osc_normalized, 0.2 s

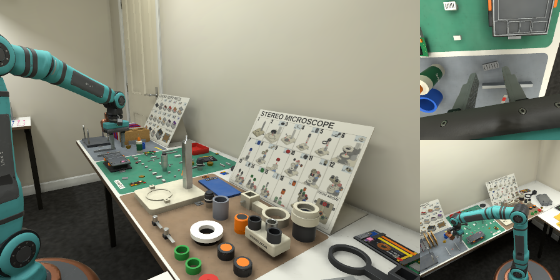R 618 -64 834, 0 0 -100, -85 53 0, 40. Base. Camera -507 -795 1182, 94 22 -24, 23 -97 0

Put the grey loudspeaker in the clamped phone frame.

[-0.002, 0.001, -0.002, 0.000, 0.000, 0.000, 0.27, 0.000, 0.000, 0.000]
